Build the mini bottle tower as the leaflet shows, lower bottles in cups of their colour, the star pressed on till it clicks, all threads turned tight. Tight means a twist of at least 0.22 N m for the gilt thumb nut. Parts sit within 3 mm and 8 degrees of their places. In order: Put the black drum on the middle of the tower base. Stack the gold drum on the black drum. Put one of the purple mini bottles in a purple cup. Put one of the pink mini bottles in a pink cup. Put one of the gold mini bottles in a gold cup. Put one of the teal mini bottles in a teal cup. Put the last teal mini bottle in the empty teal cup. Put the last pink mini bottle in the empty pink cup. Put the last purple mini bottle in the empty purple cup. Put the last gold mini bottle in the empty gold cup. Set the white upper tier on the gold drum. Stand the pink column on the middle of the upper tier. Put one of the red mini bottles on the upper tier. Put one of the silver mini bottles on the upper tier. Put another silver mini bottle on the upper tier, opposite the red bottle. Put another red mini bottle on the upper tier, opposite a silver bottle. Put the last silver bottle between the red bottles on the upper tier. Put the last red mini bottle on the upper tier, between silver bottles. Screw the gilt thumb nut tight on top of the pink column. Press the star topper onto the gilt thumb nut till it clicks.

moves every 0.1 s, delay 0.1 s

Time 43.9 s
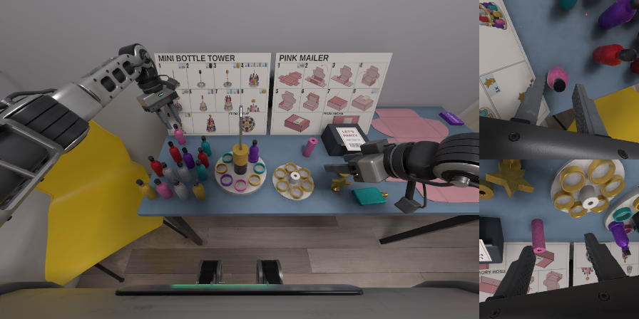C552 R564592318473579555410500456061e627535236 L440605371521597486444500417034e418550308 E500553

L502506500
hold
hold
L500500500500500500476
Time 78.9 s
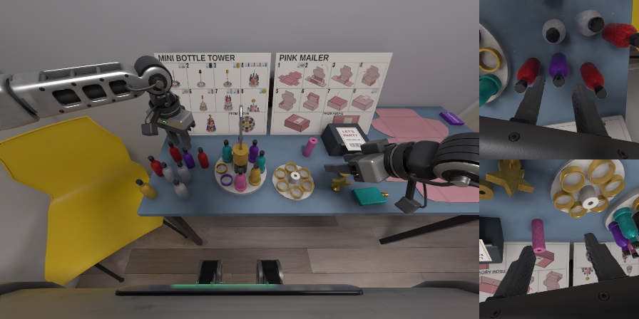C552 R564592318473579555410500456061e627535236 L454599342500600500409500541035e396538299 E500553

L500510501
L500514500e503502502
L501514500
L501511500
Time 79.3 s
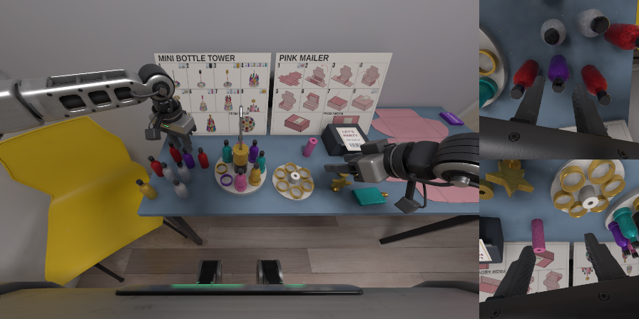C552 R564593318473579555410500456061e627535236 L454605342500600500409500540035e397539299 E500553

L500508500
hold
hold
L500499500500500500476
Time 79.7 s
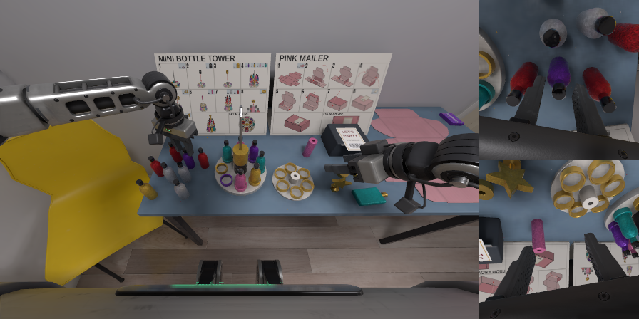C552 R564593318473579555410500456061e627535236 L454607342500600500409500540035e397540299 E500553

hold
L500500500
L500500500500500500494
L500499500
L500494500
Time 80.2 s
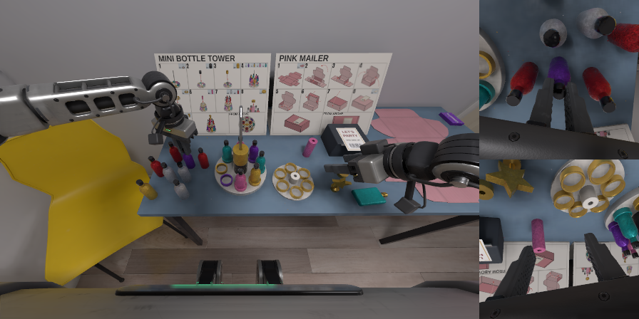C552 R564593318473579555410500456061e627535236 L454607342500600500409500540015e397540299 E500553

L500486500500500500504
L500473500500502500500
L501461500500505500500
L502453500500506500500
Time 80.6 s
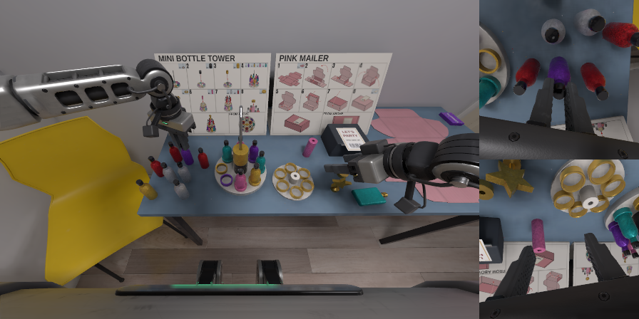C552 R564593318473579555410500456061e627535236 L454596342500600500410500544015e396536299 E500553

L504451498500506500500
L511459494500507500500
L520472489500508500500
L530491483500509500500
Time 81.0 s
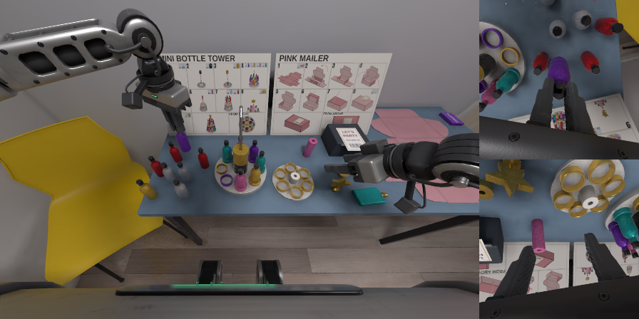C552 R564593318473579555410500456061e627535236 L459579339500600500415500553015e398529300 E500553

L537508480500509500500
L541519478500509500500
L541523478499508500500e525508515
L540524478499507500500e526508514
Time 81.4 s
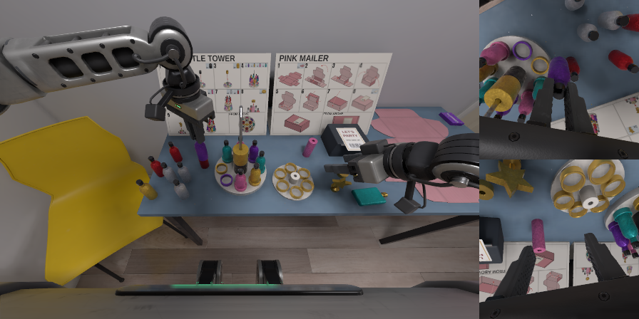C552 R564593318473579555410500456061e627535236 L475585330499600500423500563015e407531306 E500553

L537523480500506499500
L528520483500505499500
L518516489500504500500
L509514495
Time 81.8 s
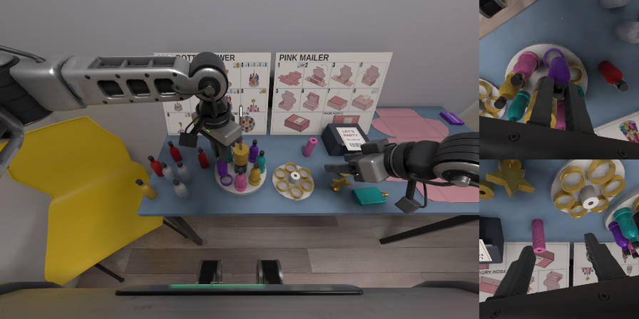C552 R564592318473579555410500456061e627535236 L487592323500600500427500569015e415534309 E500553

L503512499
L500507500
hold
hold
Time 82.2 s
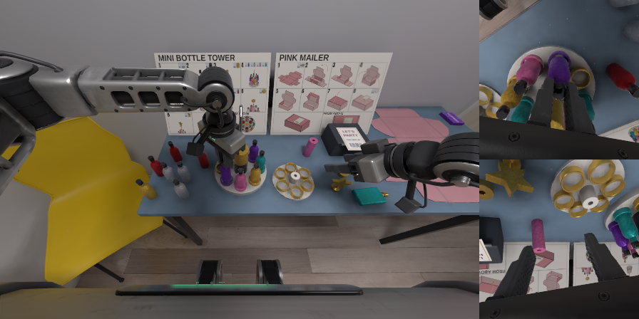C552 R564592318473579555410500456061e627535236 L488597322500600500428500569015e417536310 E500553

hold
L500501500
L499503500
L499506500
L500507500
L500508500
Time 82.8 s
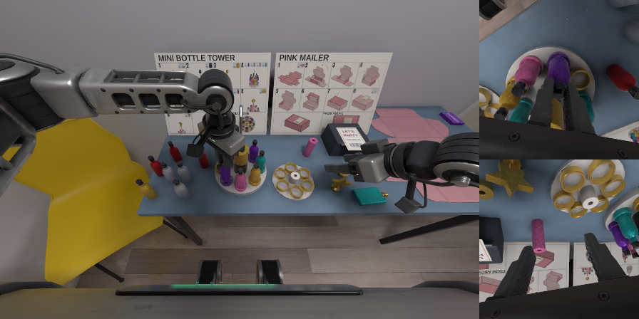C552 R564592318473579555410500456061e627535236 L488599322500600500428500569015e417538310 E500553

L500508500
L500506500
L500504500500500500517
hold
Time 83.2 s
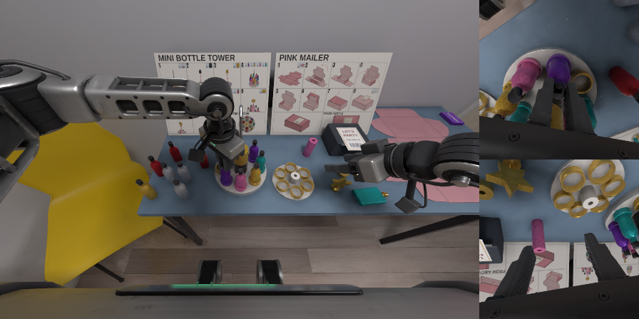C552 R564592318473579555410500456061e627535236 L488601322500600500428500569015e417539310 E500553

hold
hold
L500499500
L500493500
L500486500
